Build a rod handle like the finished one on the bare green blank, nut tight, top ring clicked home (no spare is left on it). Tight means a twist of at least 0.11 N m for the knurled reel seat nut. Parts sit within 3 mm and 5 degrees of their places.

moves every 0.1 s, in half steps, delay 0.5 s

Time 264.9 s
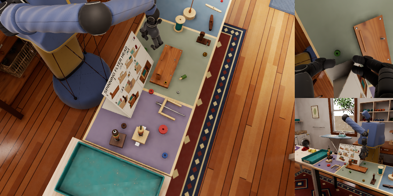C569 R516832472500600500572500431042t500467659i515532660m485532660e463684399

R497516502
hold
hold
R498498501
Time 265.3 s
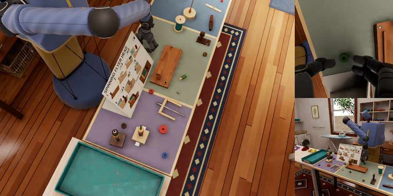C569 R509847475500600500582500442042t500467659i515532660m485532660e468692402

hold
hold
hold
hold
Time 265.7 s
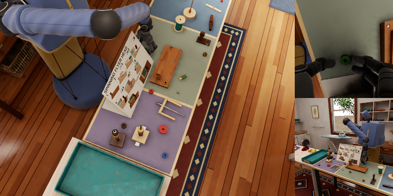C569 R509850475500600500582500442042t500467659i515532660m485532660e468694402

R499500498
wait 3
R498500501t500501500i500499500m500499500
R498504501
R497508500m500499500
R499508498m500499500
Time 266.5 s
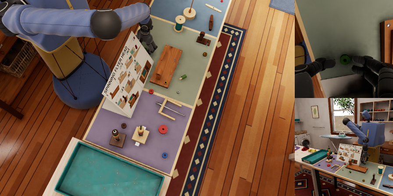C569 R509850475500600500582500442042t500467659i515532660m485532660e468694401

R499508498
R500508500
R498508501
R498508501
R498508501
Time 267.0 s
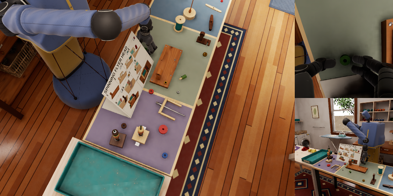C569 R509852474500600500582500442040t500468659i515531660m485531660e469695401

R500508503
R500508503
R498508501
R498508501
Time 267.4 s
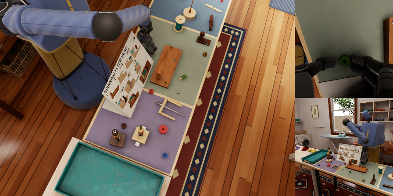C569 R509854474500600500582500442040t500468659i515531660m485531660e469697401

R498498501
hold
R498498501
hold
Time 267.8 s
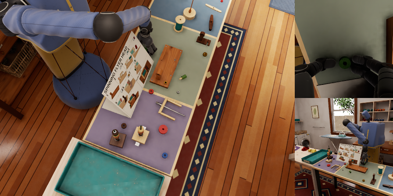C569 R509856474500600500582500442040t500468659i515531660m485530660e470698402

hold
hold
Rt500507500i500493500m500493500
Rt500512500i500488500m500488500
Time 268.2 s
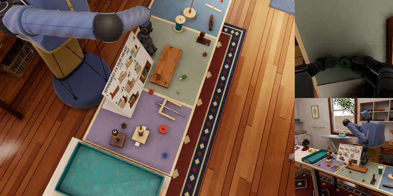C569 R509856474500600500582500442040t500468658i515531660m485531660e470698401

Rt500511500i500488500m500488500
Rt500508500i500495500m500495500
Rt500496499i500500499m500500499
R498500501t500497498i500498498m500498498
Rt500499498
hold
Rt500504499i500497500m500497500
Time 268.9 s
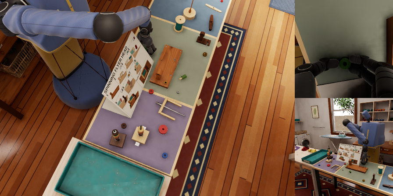C569 R509856474500600500582500442022t500477659i515522661m485521661e470698401

hold
hold
R501482502i500496499m500496499
R506466501t500503499
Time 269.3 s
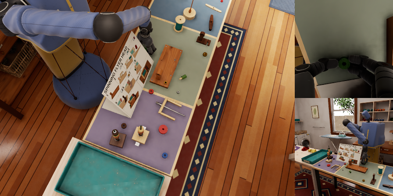C569 R509856474500600500582500442024t500474658i515521660m485521660e470698401

R522450499500508500500
R541442495500516500500
R562442487500522500500
R574446479500528500500
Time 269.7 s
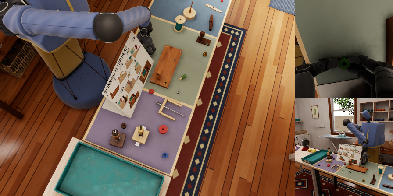C569 R509856474500600500582500442022t500476658i515521660m485520660e470697401

R557456466500530500500
R531462451500530500500
R509462434499530498500
R497460418499534498500
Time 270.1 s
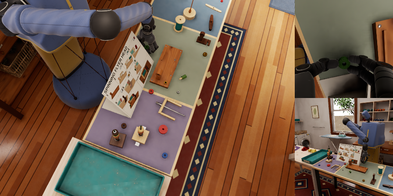C569 R518843473500600500575500434022t500475658i515520660m485520660e467692400

R489460407500536500500
R489458402500536500500
R490456401500536500500
R490456401500536500500
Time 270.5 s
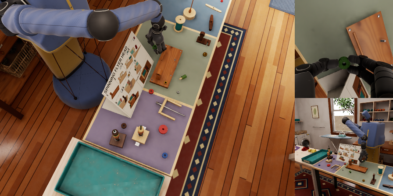C569 R527836464500600501561501420022t500475658i515520660m485520660e464689394

R492456400498536501500e449482440
R490458401498536501500e450482447
R490460404498538501500
R489462407498538501500
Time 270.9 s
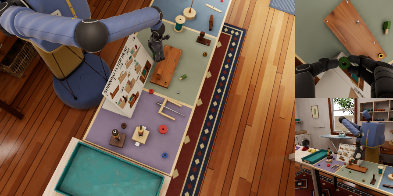C569 R525826441500600501534501406022t500475658i515520660m485520660e453685377

R488462408498536501500
R484462410500536500500
R484464413500536500500
R482466414498536501500
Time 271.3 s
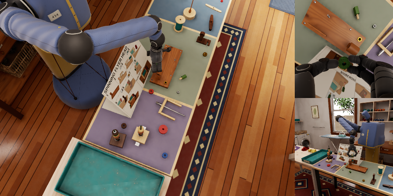C569 R523818421500600501510501400022t500475658i515520660m485520660e441681364

R482466410498538501500e455492466
R481466405498538501500
R478464405498536501500
R475466407498536501500
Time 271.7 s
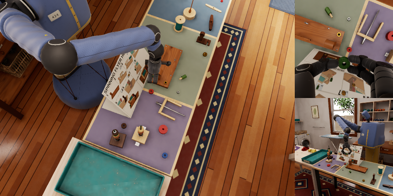C569 R520810398501600501478501402022t500475658i515520660m485520660e429680352

R475466407499538498500
R473470411500536500500
R473472411498536501500
R474472413498538501500e462498481
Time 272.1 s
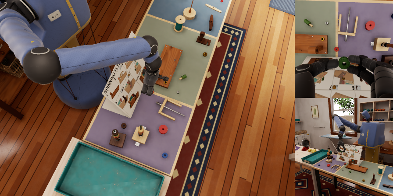C569 R516804380500600501455501411022t500475658i515520660m485520660e417678344

R472472417498538501500
R470470418498536501500
R472476424498532501500
R478480435498528501500
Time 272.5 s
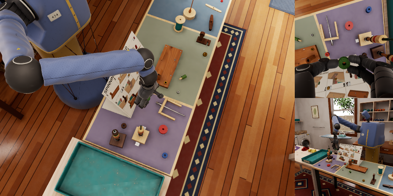C569 R510797356501600501429501429022t500475658i515520660m485520660e406678336

R483484453498522501500
R490486473499514498500
R495492489
R497496500498502501500
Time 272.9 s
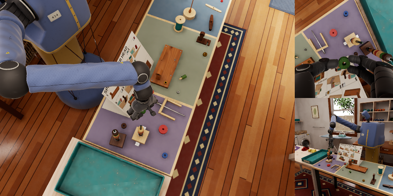C569 R505792340500600501414501448022t500475658i515520660m485520660e397678332

hold
hold
hold
hold
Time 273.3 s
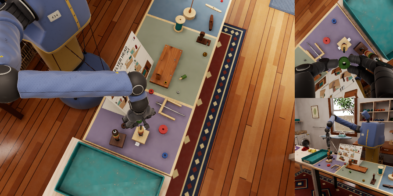C569 R502789330501600501408501461022t500475658i515520660m485520660e393678330

hold
R501496504
Rt500502500i500496498m500496498
hold
